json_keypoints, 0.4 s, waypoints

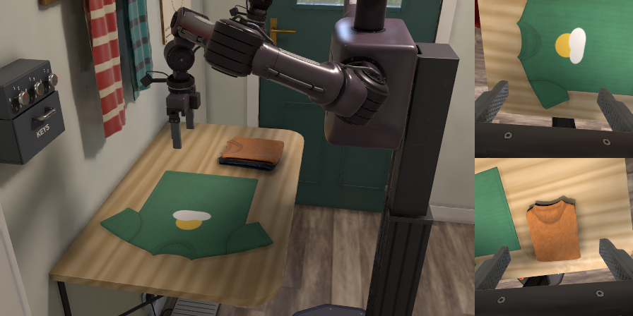R 424 -442 355, 19 15 -97, -14 -97 -17, 110. L 497 117 316, 0 0 -100, 0 -100 0, 110. Base. Camera 146 1223 861, 16 -87 -47, -98 -18 0
{"right": {"points": [401.9, -460.2, 472.0, 433.3, -379.1, 366.8, 415.2, -505.8, 344.1]}, "left": {"points": [497.6, 117.1, 436.0, 497.3, 52.3, 315.9, 497.3, 182.3, 316.1]}, "base": [0.0, 0.0, 0.000]}

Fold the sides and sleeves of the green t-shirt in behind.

{"right": {"points": [397.3, -487.4, 416.5, 432.0, -391.0, 326.3, 420.3, -513.6, 284.6]}, "left": {"points": [497.5, 117.6, 436.5, 497.3, 52.7, 316.5, 497.4, 182.7, 316.6]}, "base": [-0.1, -0.2, 0.000]}
